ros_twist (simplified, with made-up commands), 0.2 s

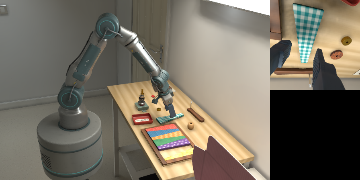R 481 -297 62, 42 4 -91, 41 89 22, 50. Base. Camera -595 -1108 844, 63 64 -45, 72 -70 1

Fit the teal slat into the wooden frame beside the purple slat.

twist: {linear: {x: -0.005, y: 0.007, z: -0.045}, angular: {x: 0.00, y: 0.00, z: 0.04}}
gripper: {position: 0.050}
cmd_vel: {linear: {x: 0.000, y: 0.000}, angular: {z: 0.00}}
